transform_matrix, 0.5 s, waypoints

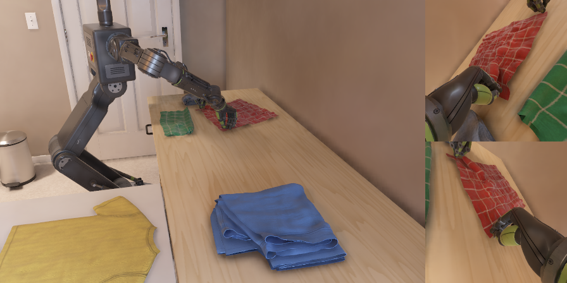R 398 -444 802, 8 5 -100, 83 55 9, 0, tips 13 50 121, 23 52 125, 4 55 124, -13 52 122, -29 54 110. L 428 -128 804, 6 -4 -100, -77 64 -7, 0, tips 13 -48 122, 21 -51 126, 3 -52 125, -13 -52 122, -29 -54 110. Base. Camera -339 -1798 1423, 41 82 -41, 89 -45 -2
right matrix: -0.550 0.832 0.076 0.398 0.835 0.547 0.053 -0.444 0.003 0.093 -0.996 0.802; gripper: 0.000; thumb: 0.013 0.050 0.121; index: 0.023 0.052 0.125; middle: 0.004 0.055 0.124; ring: -0.013 0.052 0.122; little: -0.029 0.054 0.110
left matrix: -0.640 -0.766 0.060 0.428 -0.768 0.639 -0.045 -0.128 -0.004 -0.074 -0.997 0.804; gripper: 0.000; thumb: 0.013 -0.048 0.122; index: 0.021 -0.051 0.126; middle: 0.003 -0.052 0.125; ring: -0.013 -0.052 0.122; little: -0.029 -0.054 0.110
base: 0.000 0.000 0.000

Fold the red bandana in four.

right matrix: -0.422 0.905 0.059 0.426 0.906 0.421 0.030 -0.439 0.002 0.066 -0.998 0.831; gripper: 0.042; thumb: 0.015 0.018 0.124; index: 0.021 0.075 0.126; middle: 0.004 0.075 0.125; ring: -0.012 0.075 0.122; little: -0.028 0.077 0.110
left matrix: -0.436 -0.899 0.050 0.446 -0.900 0.436 -0.015 -0.131 -0.008 -0.052 -0.999 0.833; gripper: 0.042; thumb: 0.015 -0.018 0.124; index: 0.021 -0.075 0.125; middle: 0.004 -0.076 0.125; ring: -0.013 -0.075 0.122; little: -0.028 -0.077 0.109
